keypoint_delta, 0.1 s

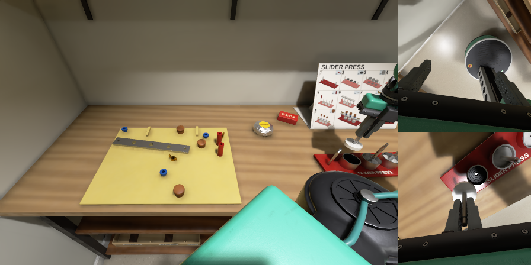R 530 355 398, -1 100 1, 91 1 -42, 9. L -461 199 -59, 0 100 0, 80 0 61, 110. Base. Head -37 42. Camera 528, 0 66 75, 100 0 0

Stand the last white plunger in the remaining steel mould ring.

R524526498511500496494499503 L500500500500500500500500500 B500500500 E501500
